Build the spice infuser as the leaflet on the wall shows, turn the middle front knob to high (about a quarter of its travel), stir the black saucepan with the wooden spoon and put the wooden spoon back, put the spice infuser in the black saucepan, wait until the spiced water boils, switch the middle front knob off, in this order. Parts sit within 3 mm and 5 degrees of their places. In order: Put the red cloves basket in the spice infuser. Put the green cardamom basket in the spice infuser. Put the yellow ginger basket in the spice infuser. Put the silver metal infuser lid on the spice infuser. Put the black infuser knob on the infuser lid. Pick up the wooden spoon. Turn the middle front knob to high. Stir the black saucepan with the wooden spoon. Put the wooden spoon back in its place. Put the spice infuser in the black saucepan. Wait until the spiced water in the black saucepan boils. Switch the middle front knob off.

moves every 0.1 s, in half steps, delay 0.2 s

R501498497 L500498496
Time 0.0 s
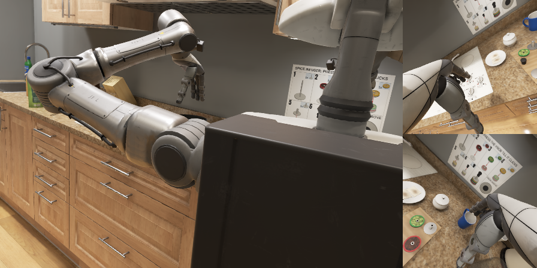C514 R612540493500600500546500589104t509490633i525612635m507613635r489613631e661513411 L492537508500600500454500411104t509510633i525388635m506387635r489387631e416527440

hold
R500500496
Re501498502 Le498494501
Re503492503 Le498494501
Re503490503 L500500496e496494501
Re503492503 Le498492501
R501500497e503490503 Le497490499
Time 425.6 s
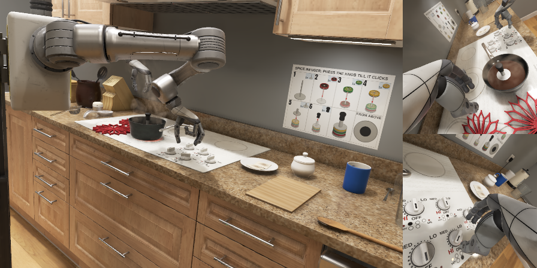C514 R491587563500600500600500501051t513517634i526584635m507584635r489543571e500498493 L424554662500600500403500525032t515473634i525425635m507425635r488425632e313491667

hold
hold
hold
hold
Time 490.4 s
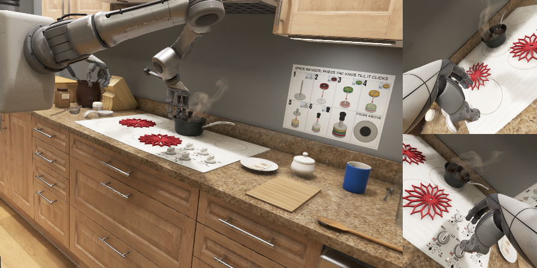C514 R476563571500600500552500585047t513519634i526582636m507583635r489543571e494469479 L374551653500600500422500437058t513486634i525412635m507413635r488412631e267523633

hold
hold
hold
hold
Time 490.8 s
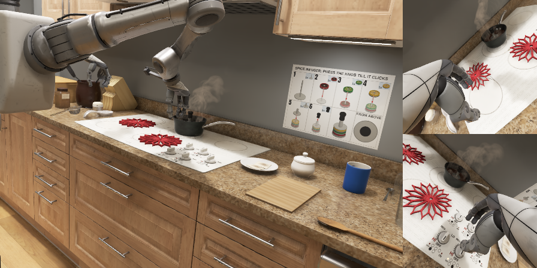C514 R476563571500600500552500585047t513519634i526582636m507583635r489543571e494469479 L374551653500600500422500437058t513486634i525412635m507413635r488412631e267523633

hold
hold
hold
hold
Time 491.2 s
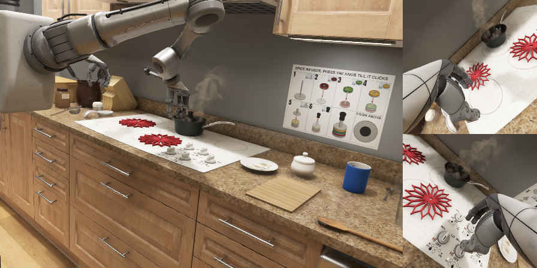C514 R476563571500600500552500585047t513519634i526582636m507583635r489543571e494469479 L374551653500600500422500437058t513486634i525412635m507413635r488412631e267523633

done
